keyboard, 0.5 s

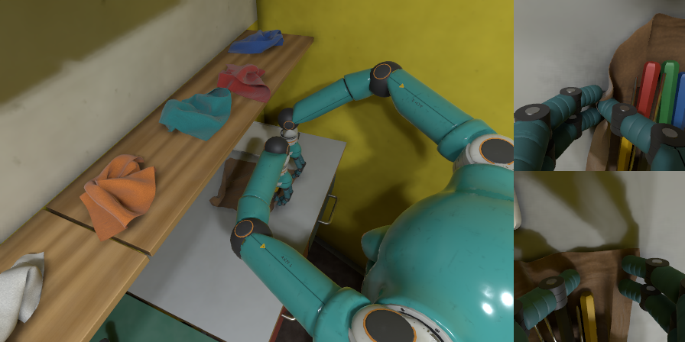R 57 822 799, -1 100 -1, 91 0 -42, 34, tips 0 -26 145, 12 27 146, -12 24 146. L 15 812 659, 1 100 3, -91 -1 42, 0, tips 0 8 146, 12 -6 147, -12 -5 148. Base. Camera 1659, -5 71 70, 100 7 0

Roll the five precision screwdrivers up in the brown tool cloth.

R> d6 r1 s2 x13 thumb 0 7 -1 index 0 -10 0 middle 0 -5 -1
